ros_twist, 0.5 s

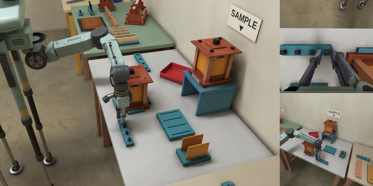R 580 -432 45, 0 0 -100, 0 100 0, 27. Base. Camera 374 -1323 859, 25 77 -59, 95 -30 2

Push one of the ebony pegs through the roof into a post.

twist: {linear: {x: -0.002, y: 0.001, z: -0.001}, angular: {x: 0.00, y: 0.00, z: 0.00}}
gripper: {position: 0.007}
cmd_vel: {linear: {x: 0.000, y: 0.000}, angular: {z: 0.000}}
